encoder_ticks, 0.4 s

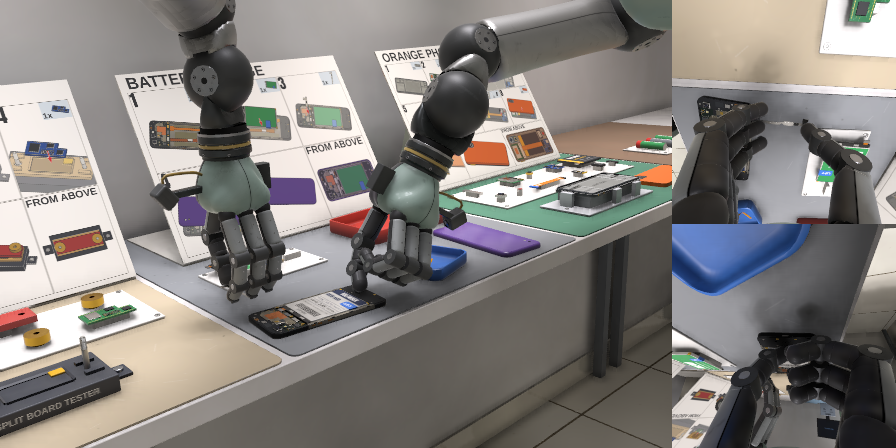R joints 60 8 -94 98 -47 -32 -23, 388 198 25, 12 52 -84, -99 1 -14, 0, tips 0 0 145, 23 11 108, 0 11 108, -23 11 108. L joints 83 58 -106 105 -69 -10 -36, 461 327 36, 0 0 -100, 99 13 0, 41, tips 0 29 145, 23 -27 147, 0 -30 147, -23 -27 146. Torso joints 792. Camera -276 615 318, 83 -48 -27, -51 -86 -6
2730,2138,973,3157,1513,1683,1789,0,0,0,145,23,11,108,0,11,108,-23,11,108,2988,2706,838,3246,1259,1938,1637,41,0,29,145,23,-27,147,0,-30,147,-23,-27,146,792

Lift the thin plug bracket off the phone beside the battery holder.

2725,2135,967,3147,1518,1683,1783,0,0,-6,148,23,11,108,0,12,108,-23,11,108,2968,2671,838,3153,1281,1949,1599,26,0,25,144,23,-26,147,0,-26,146,-23,-26,146,791
